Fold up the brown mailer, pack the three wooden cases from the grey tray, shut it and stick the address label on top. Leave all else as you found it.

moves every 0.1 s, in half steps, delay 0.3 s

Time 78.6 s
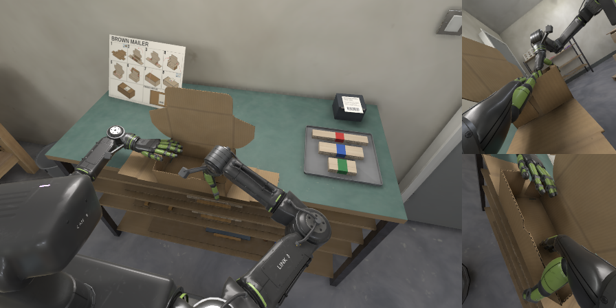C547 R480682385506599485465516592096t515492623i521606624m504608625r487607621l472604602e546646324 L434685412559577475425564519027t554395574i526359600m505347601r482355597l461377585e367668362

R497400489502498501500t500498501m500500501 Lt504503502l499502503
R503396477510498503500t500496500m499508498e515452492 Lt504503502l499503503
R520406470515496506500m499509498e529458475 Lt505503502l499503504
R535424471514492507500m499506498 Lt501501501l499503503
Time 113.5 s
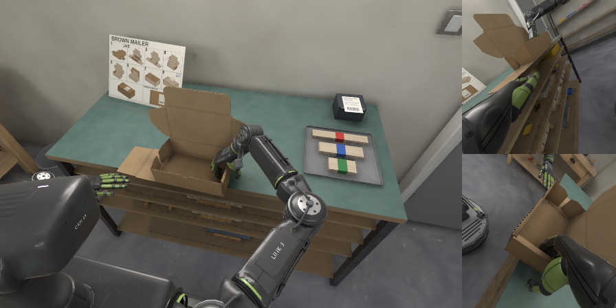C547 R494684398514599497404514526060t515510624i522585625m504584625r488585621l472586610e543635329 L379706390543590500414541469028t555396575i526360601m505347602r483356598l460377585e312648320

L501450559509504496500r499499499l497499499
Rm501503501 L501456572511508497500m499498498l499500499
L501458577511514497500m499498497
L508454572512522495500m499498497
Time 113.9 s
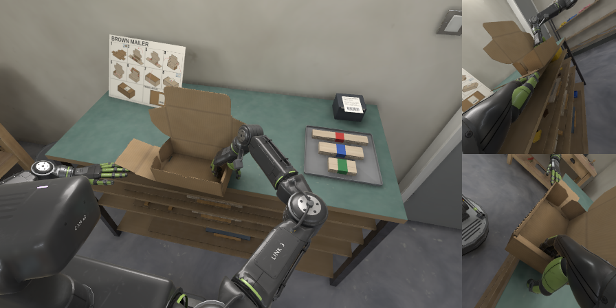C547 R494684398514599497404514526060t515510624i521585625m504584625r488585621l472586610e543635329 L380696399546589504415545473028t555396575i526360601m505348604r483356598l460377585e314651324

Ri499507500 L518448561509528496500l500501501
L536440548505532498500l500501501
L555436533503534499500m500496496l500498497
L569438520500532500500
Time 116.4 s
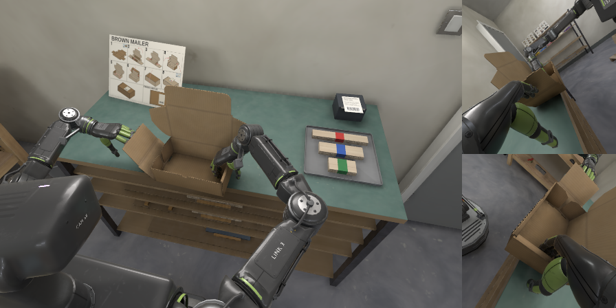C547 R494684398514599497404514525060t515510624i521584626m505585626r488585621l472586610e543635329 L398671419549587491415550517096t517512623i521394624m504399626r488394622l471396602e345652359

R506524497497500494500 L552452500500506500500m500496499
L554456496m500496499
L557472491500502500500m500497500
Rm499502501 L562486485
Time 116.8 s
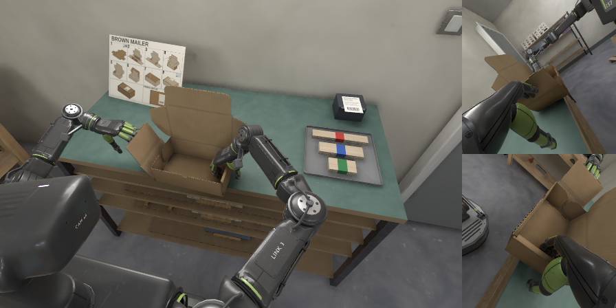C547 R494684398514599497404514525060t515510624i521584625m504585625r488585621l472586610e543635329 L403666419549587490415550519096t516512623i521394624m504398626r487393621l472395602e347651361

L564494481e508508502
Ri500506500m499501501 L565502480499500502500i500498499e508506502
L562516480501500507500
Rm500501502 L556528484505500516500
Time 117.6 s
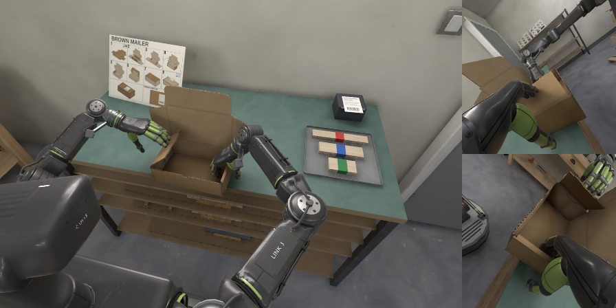C547 R494684398514599497404514525060t515510624i520584625m504585625r488585621l472586610e543635329 L428663414543590490413544521096t515512623i521394624m504397626r487393621l472395602e354651364

L505522498510502537500
L503520499510502537500i500502501m500501500
L500518500508500536500
L499518502508498536500
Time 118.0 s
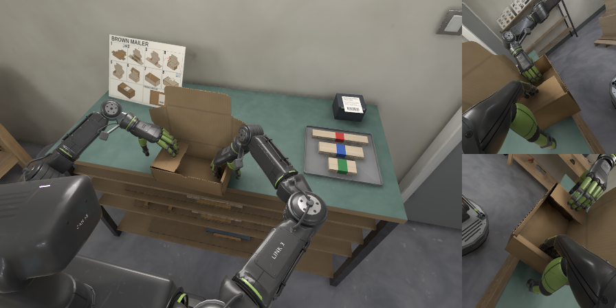C547 R494684398514599497404514525060t515510624i521584626m504585626r488585621l472586610e543635329 L432671413515599497404515523096t515512623i521394624m504391625r487393621l472395602e359646367

Ri501507499 L495516506510498537500i500501501m500502501
Rm498500500 L494512508508498531500e522472509
hold
Li500501500m500502501
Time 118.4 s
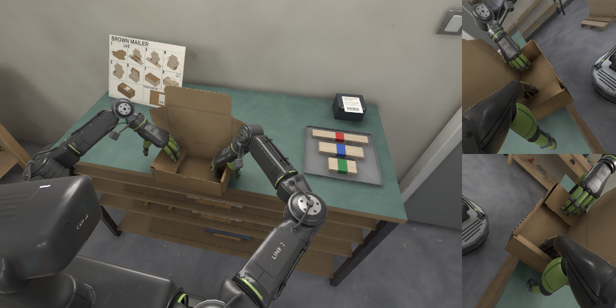C547 R494684398514599497404514525060t515510624i521584626m504585626r488585621l472586610e543635329 L430675413487599503404487523096t515513623i521395624m504392625r487393621l472395602e364642370

L499500502502500501500
Rm499500501 Lm499502500
Li500501500
Li500503501m499502500
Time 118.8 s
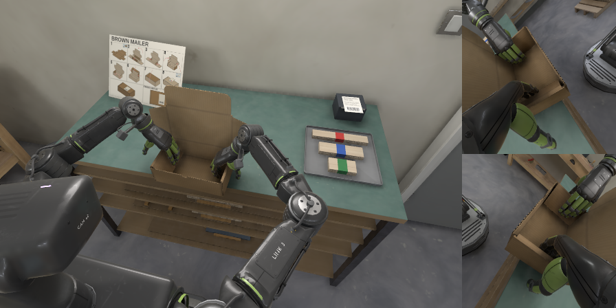C547 R494684398514599497404514525060t515510624i521585625m504585625r488585621l472586610e543635329 L429676414477597505405476522096t515513623i521395624m504393625r487393621l472395602e366639370

hold
Rm500500502 L500500500i500505501m499503500
Ri501506501 Li499506502
Ri501505501 Lt500489502i499507502m500501500r500507500l500504502
L500502500498504499500t500481502i500503501r500513500l500509505
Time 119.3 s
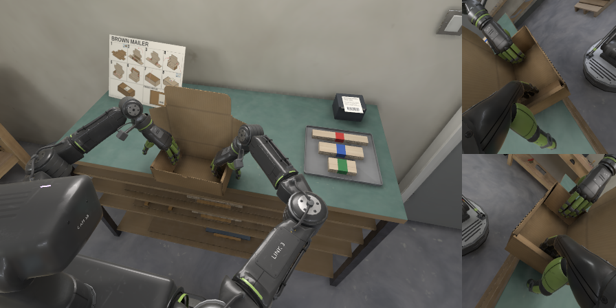C547 R494684398514599497404514525060t515510624i521585625m503585625r488585621l472586610e543635329 L429676414477597506405476522096t515513623i521396624m504393625r487393621l472395602e366639370

L501504498499508497500m501499500r500512500
Ri500506500 L502504496499506497500t500488500i500501500r500502500l500506503
L503502499499502497500t500488500r500497500l501509503
L504502497499500497500t499486500l501510502
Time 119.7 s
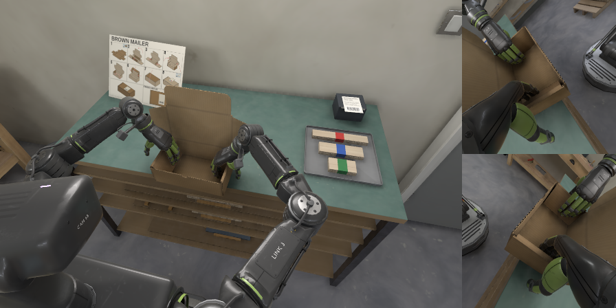C547 R494684398513599497404514525060t515510624i521584626m504584626r488585621l472586610e543635329 L430676414478597506406477524088t515500625i521399625m504394625r487401621l472401605e366639370

Rm500501501 L505504498499500497500t500493500i500505501m500503501r500502500l500496498
L505504498499500497500t500496499i500506501m500504500r500502501
L505502498499500497500t500496499i500509501m500507500l500494499
L505502498499500497500r500502500
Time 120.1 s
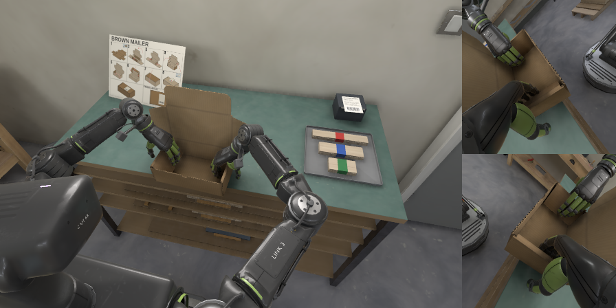C547 R494684398513599497404514525059t515510624i521584626m504584626r488585621l472586610e543635329 L430677414480598506406479526073t515484625i521398625m504394625r487400621l473413609e366640370

Rm500501500 L505502498499500497500t500497500r501500500
L504502497499500497500t500497500i500505500m500502500r500500499l500502501
Ri499506499 L504502497499500497500i500505500m500502500r500501500l500502501
L504502500499500497500t500498500m500503500r500501500l500502501
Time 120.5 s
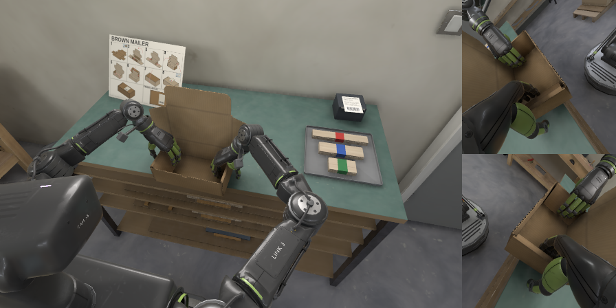C547 R494684398513599497404514525060t515510624i521584626m504584626r488585621l472586610e543635329 L432677414483598505405482526062t515480624i521405626m504401625r487403622l472405607e366641370

L505502498499500497500t500498500i500504500r500502500l500502501
Ri499505500 L505502498499500497500t500498500m500502500r500501500l500502501
L505502498499500497500t500498500i500503500m500502500l500502501
Ri499505501 L505502498499500497500t500498500i500503500m500502500r500501500
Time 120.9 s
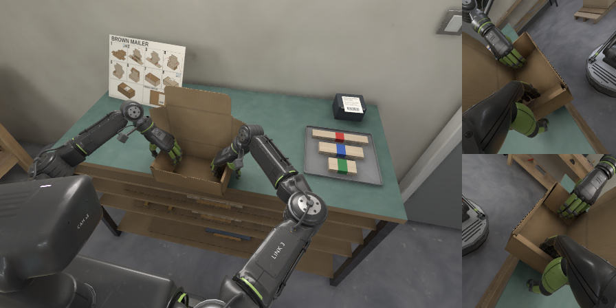C547 R494684398513599497404514525060t515510624i521585625m504585625r488585621l472586610e543635329 L433678413485599504405484526056t515478624i521409626m504403625r488404622l472407608e366642370

Rm500501502 L505502498499500497500t500498499i500503500m500502500l500502501
L505500498499500497500t500498499i500503500m500502500r500501500
Rm501501501 L504500497497500496500t500498500i500503500m500502500r500501500l500502500
Ri499505500 L505502498498500495500t500498500
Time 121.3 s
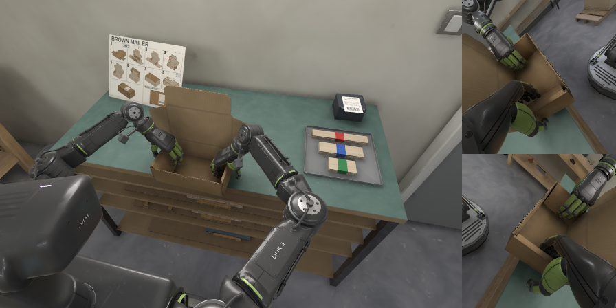C547 R494684398514599497404514525060t515510624i521585625m504584625r488585621l472586610e543635329 L434678413487599504404487526052t515475624i521412625m504406625r488405621l472409609e366643370

Rm501501501 L505502498t501496500m500502500r500501500l500501500
L506502497499500497500t501493499i500503500m500502500r500502500
L507502499499500497500t501491498m500502500l500501500
L505504507499502497500t501489498i500503500m500502500r500502500
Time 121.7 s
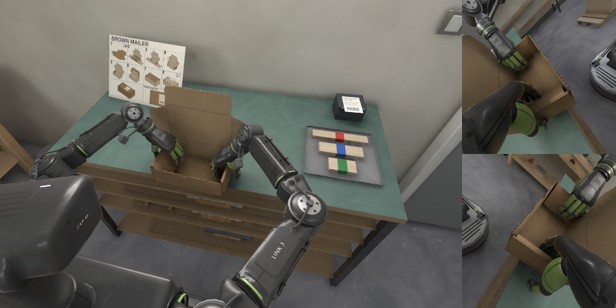C547 R494684398514599497404514525059t515510624i521584625m504584625r488585621l472586610e543635329 L435679413490600503404490526050t515476624i521414625m504408625r488406621l472412609e366644370

L502506513498504495500t501488497i500504500m500502500r500502500l500501500
Rm501502501 L502506510t500487497i500505500m500502500r500502500
L502502505500502496500t499487497i500506500m500503500r500502500l500501500
L501500503498500495500t498488497i500506500r500503500
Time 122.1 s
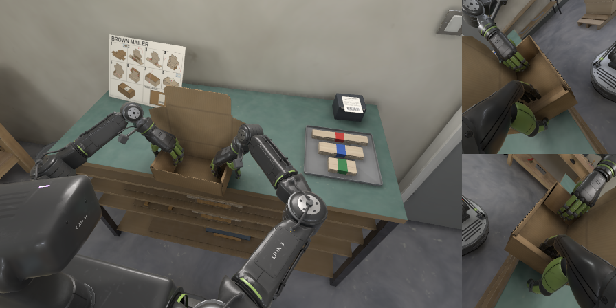C547 R494684398514599497404514525059t515510624i521584625m504584625r488585621l472586610e543635329 L435679414493600502404492527047t517475624i521415625m504410625r488408621l472413609e366644370

L498500504498500495500t498487497i500507500m500503500l500502500
L498498504500500496500t498486497i500508500m500503500r500503500
L498498504500500496500t498486496i500508499m500503499r500503500l500502500
Rm501503501 L499498502498500495500t498485496i500509499m500504500r500503500l500502500
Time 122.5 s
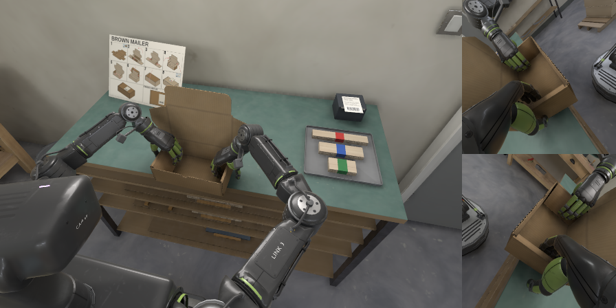C547 R494684398514599497404514525059t515510624i521584625m504584625r488585621l472586610e543635329 L434679415497600501404497528039t517469623i521418625m504413625r488411621l472414609e366646369

L499498502t499485495i500510499m500504500r500503500l500503500
Lt499484495i499509499m500504500r500503500l500503500
Lt500484494i499510498m500505499r500503500l500504500
Rm502503501 Lt500483493i499510498r500503500
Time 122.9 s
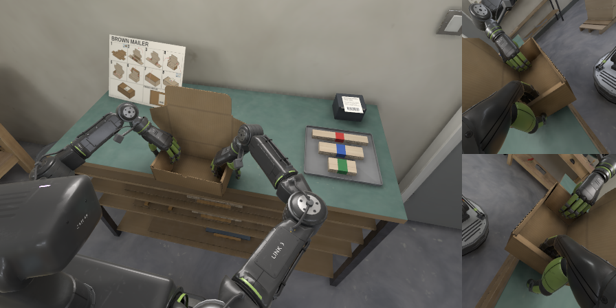C547 R494684398514599497404514525059t515510624i521584625m504584625r488585621l472586610e543635329 L433679415500600500404500528028t517464622i521424625m504418625r488415621l472417609e365646369

Lt500482493i500511498m500504499r500504500l500503500
Lt500481492
Lt501480492i500512498m500502500r500504500
Rm501504501 Lt501479491i500513497m500502500r500504500l500501500
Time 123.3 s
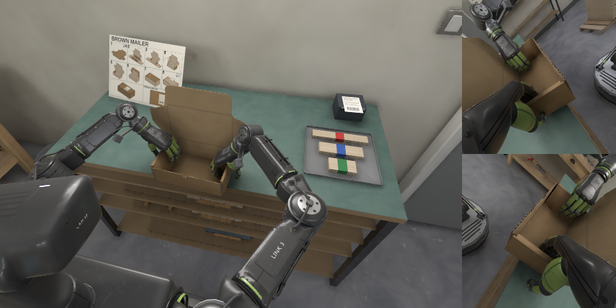C547 R494684398514599497404514525059t515510624i521584625m504584625r488585621l472586610e543635329 L433679415500600500404500528023t516462622i521425625m505422624r488418621l472421609e365646369

Rm500504501 Lt501478490i500514497m500503500r500504500
L509498496t500483493i500511498
L518496487503500508500t500494498i500504500m500501500r500499500
L525494477505498516500t500501500i500499500m500498500r500496500l500498500
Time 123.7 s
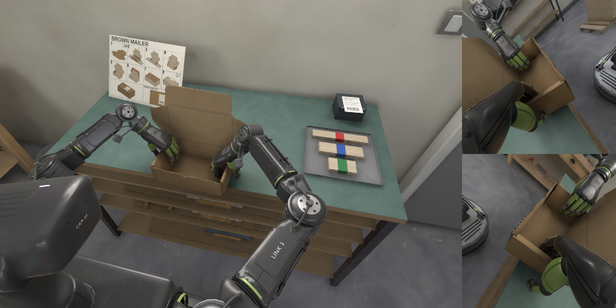C547 R494684398514599497404514525059t515510624i521584625m505584625r488585621l472586610e543635329 L433679415500600500404500527022t516461622i521425625m505424624r488423621l472423609e365646369

L524496479504498513500t501501500i500496500m500496500l500497500
Ri499506501 Lt503494498i500498500m500500499r500501500l500502500
Rm499504501 L510498494500502500500t503492498i500498500m500501500r500502500l500502500
Ri499506501m499504501 Lt502499500m500503501r500505500l500505500
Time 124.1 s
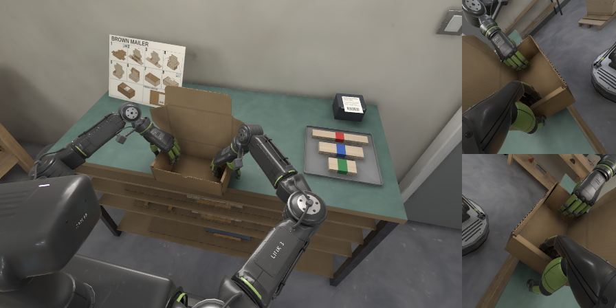C547 R494684398514599497404514525059t515510624i521584625m505584625r488585621l472586610e543635329 L435679413491600502404491525034t513472624i521424625m504422624r488421621l472421609e366645369

Rm499504501 L507502504499502497500t502499500m500503502r500505500l500505500
Ri499507500 L505504512498504495500t503491498i500503500m500500501l500501500
L501504512498504495500t503472491i499512498m500503499
L499502506498502495500t504458482i499521496m500507498r500505499
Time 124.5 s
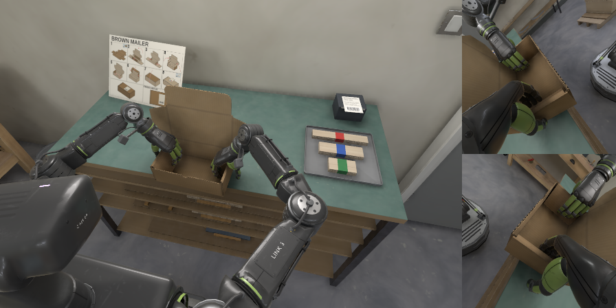C547 R494684398514599497404514525059t515510624i521584626m504585626r488585621l472586610e543635329 L435679413492600503404491526037t513475625i521423625m504423625r488424622l472425609e366645370

Ri500506499m500503500 L498500504498500495500t503457479i499521495m500510497r500506499
L503498499498500495500t503461480i500517495m500509498r500505499l500502500
L503496499500500496500t503463481i500520494m500508498r500505499
Ri500507500 L503496499500500496500
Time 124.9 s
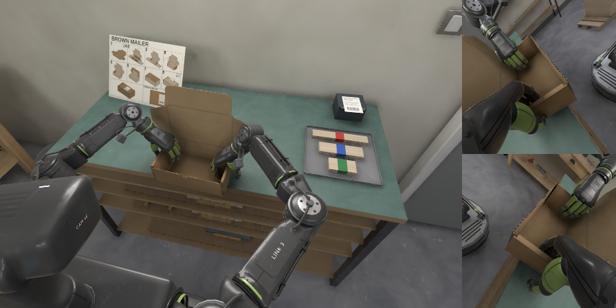C547 R494684398514599497404514525059t515510624i520583626m504584625r488585621l472586610e543635329 L434680415496600501404496528022t516466623i521430624m505428624r488429621l472425609e366646369

L503496499t502466482r500505499
L504496500497502496500r500505499l501501500
R505524496i501507500 L508494497t502467482i499519494m500507498l501504500
Lm500506499r500503500l500505500
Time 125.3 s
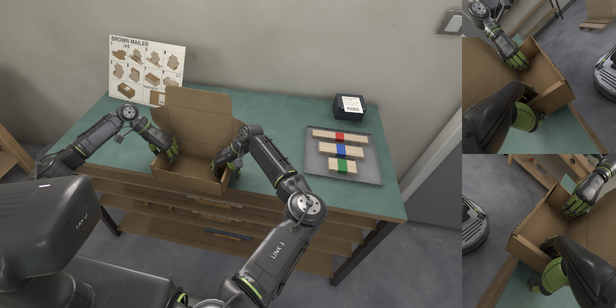C547 R494684398514599497404514525059t515510624i521584625m504584625r488585621l472586610e543635329 L433680415499600501404498527012t516461622i521434624m504433623r488432621l472427609e365646369

Rm500504502 L512492495501500498500t503471484r500502500
Ri500509501m499505502 Lt503470483i499516494m500505499r500502500l500503500
Lt503469483r500503500l500502500
Li499516494m500505498l500502500
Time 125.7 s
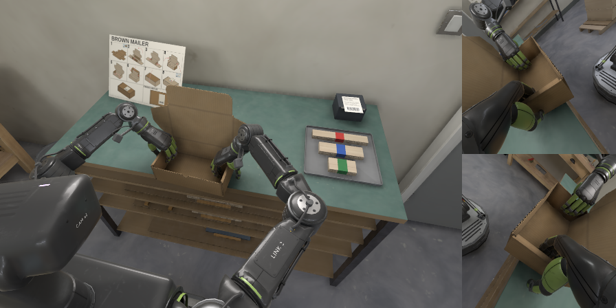C547 R494684398514599497404514525059t515510624i521583625m504584625r488585621l472586610e543635329 L432680416500600500404500528004t514457621i521439623m504437623r488436620l472431609e365647369

Lm500505498r500504499
Ri501510500 Lr500504499
L512496495
L512502495r501504499
R503518495m499505501 L512508495r501504499
R498484486498506499500e508484493 L512508495m500505498e504506500
R493444478500512504500i501510499e521468482 Le502498501
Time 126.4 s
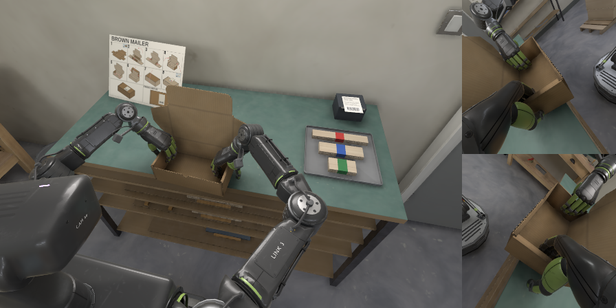C547 R494684398514599497404514525059t515510624i521583626m504584625r488585621l472586610e543635329 L432680416500600500404500527004t514457622i520439624m504437623r487437621l472434609e365647369

R496406482503514506500i500498499m500499499 Lt503470483m500506497r500505498
R494396486504514509500i500493500m501496499 L500508496t502471484i500517493
R488408489504516509500i500493500
R478424491504520509500
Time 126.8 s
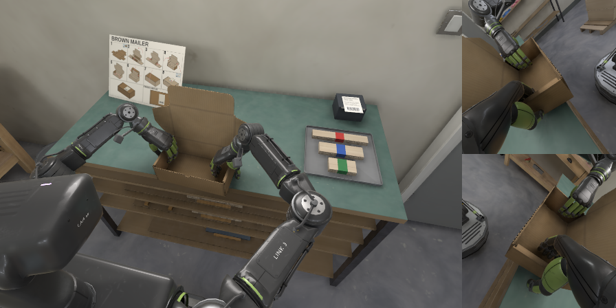C547 R494676395511599496406512531066t515510624i521593625m503589626r488585621l472586610e546629325 L434680416501600500404501528003t514456621i520438624m504437623r488437621l472434609e365646369

R456454489503526508500i500498500e505472491
R438480486503532506500
R429494485504534505500
R427494484504534505500
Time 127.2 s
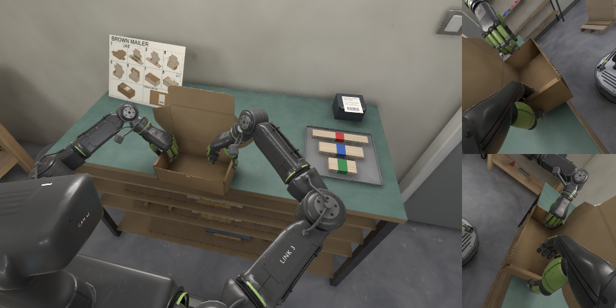C547 R489657393504600498410504544060t515510624i521585625m504585625r488585621l472586610e548623323 L434680416501600500404501528003t513456622i521438624m504437623r487437621l472434609e364646369

R425494484506534505500 Lt502472485m501507497r501506498
R424494485506534505500
R423494487506534505500
R425492488506534505500e462464525
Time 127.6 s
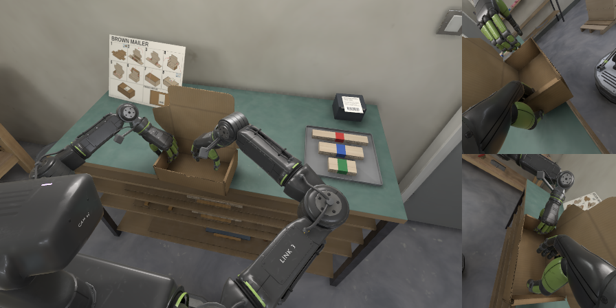C547 R476656390500600500422500563060t515510624i521585625m504585625r488585621l472586610e548620323 L434680416501600500404501528003t513456622i521438624m504437623r487437621l472434609e365646369

R423494487506534505500
R430494488505532503500
R457496491504520502500 Lt501473485m500508496
R486496497
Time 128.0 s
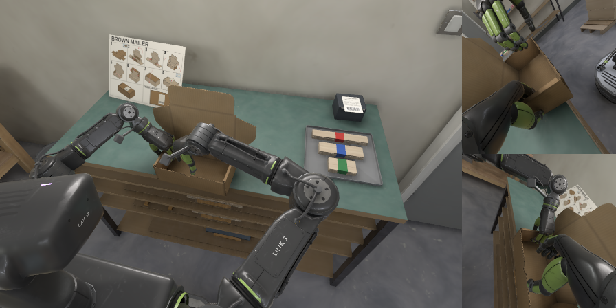C547 R459655387497600505441494580060t515510624i521585625m504585625r488585621l472586610e541613327 L434680416501600500404501527003t513456622i521438624m505437623r488437621l472434609e365646369

hold
hold
hold
hold
